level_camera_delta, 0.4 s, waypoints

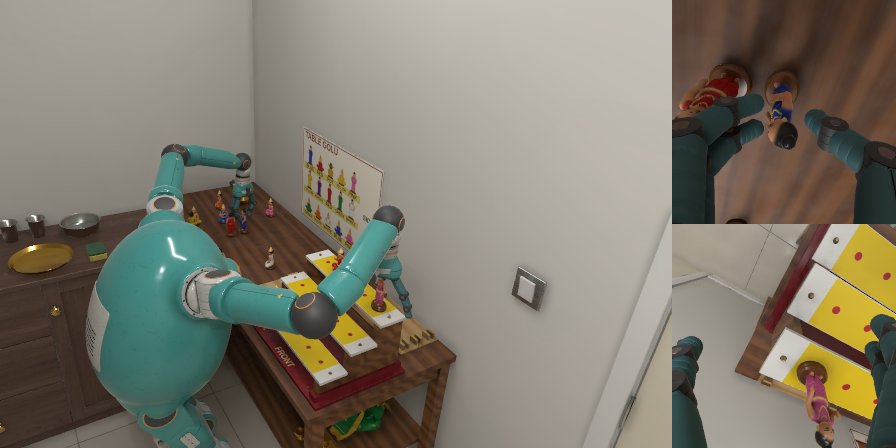R 153 768 1084, 1 100 1, -90 1 44, 126, tips 0 -75 145, 12 75 146, -12 74 146. L -332 975 1969, 0 100 0, 73 0 68, 32, tips 0 25 146, 12 -24 147, -12 -24 147. Base. Camera 1907, 2 45 89, 100 -5 0

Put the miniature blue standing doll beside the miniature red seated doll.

R500500500t500499500i500500500m500500500 L500501500500500500488t500494500i500505500m500506500 B500500500
